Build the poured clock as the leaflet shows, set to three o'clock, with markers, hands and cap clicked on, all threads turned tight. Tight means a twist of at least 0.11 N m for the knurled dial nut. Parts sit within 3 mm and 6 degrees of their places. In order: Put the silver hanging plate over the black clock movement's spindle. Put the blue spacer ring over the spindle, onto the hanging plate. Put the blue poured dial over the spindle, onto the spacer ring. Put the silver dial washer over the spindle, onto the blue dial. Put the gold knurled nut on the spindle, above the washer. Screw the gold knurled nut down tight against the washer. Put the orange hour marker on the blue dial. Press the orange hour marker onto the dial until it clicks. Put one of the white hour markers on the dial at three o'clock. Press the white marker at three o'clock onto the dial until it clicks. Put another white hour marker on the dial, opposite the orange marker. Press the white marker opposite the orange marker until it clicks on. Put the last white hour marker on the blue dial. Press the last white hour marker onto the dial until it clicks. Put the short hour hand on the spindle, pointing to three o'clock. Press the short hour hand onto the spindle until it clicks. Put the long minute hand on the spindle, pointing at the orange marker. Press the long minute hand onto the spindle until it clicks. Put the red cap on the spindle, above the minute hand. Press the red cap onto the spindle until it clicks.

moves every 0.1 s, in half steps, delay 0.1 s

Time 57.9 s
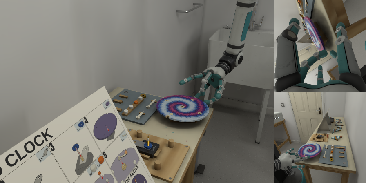C526 R566617488433542439574528439132t500408646i576475652m524533647r447573646l512504626e615490507

Ri498501500
Ri509497495
Ri500500499
Ri489503502
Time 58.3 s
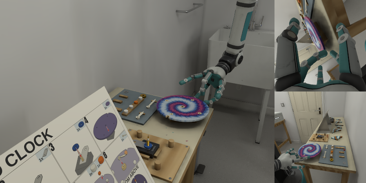C526 R566617488433542439574528439132t500408646i577475651m524533647r447573646l512504626e615490507

Ri483506503
Ri485505502
Ri489504500
Ri490503499
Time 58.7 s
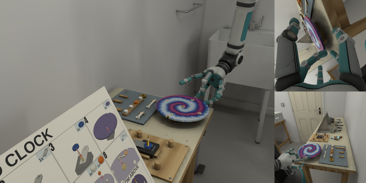C526 R566617488433542439574528439132t500408646i562480653m524533647r447573646l512504626e615490507

Ri491503499
Ri491503498
Ri492503498
Ri492502497
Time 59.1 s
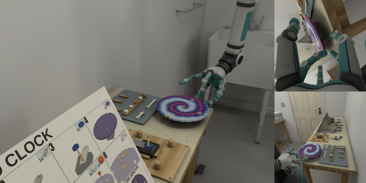C526 R566617488433542439574528439132t500408646i551484652m524533647r447573646l512504626e615490507

Ri492502497
Ri493502497
Ri494502497
R493498500502494501500
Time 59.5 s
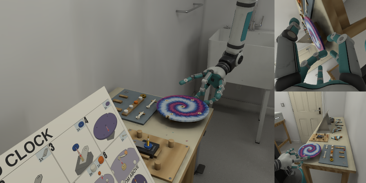C526 R566617488433542439574528439132t500408646i542486648m524533647r447573646l512504626e615490507

R484500501502490501500
R480500497500488500500
R479500492500488500500
R481500486
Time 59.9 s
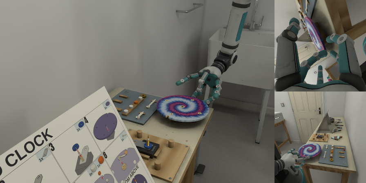C526 R563617487438542434578528445132t500408646i539487647m524533647r447573646l512504626e612491507

R485500484500498500500
R487498481
R486498482
R487498483
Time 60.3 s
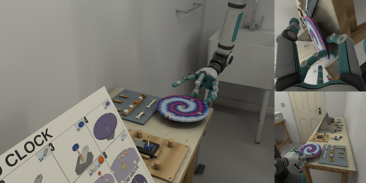C526 R559617484439542433579528446132t500408646i539487647m524533647r447573646l512504626e608492505

R491500486
R494500491
R498502493
hold
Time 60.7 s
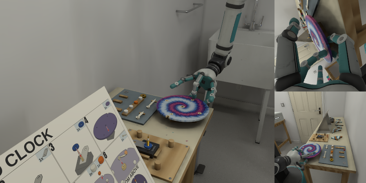C526 R557617482439542433579528446132t500408646i539487647m524533647r447573646l512504626e605492504

R500500497
Rl500500499
hold
Ri490503500m494491500
Ri490503502m494492502
Ri490503502m494492502
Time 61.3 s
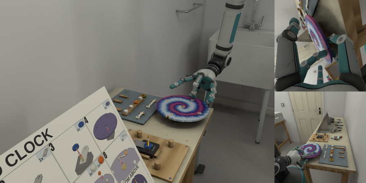C526 R557618481439542433579528446130t500408646i535488647m522529647r447573646l511504626e605492504

Ri490504501m494492501l501500500
Ri489504500m493491500l501500501
Ri490504501m493491500
Ri490503500m494491500l502501500
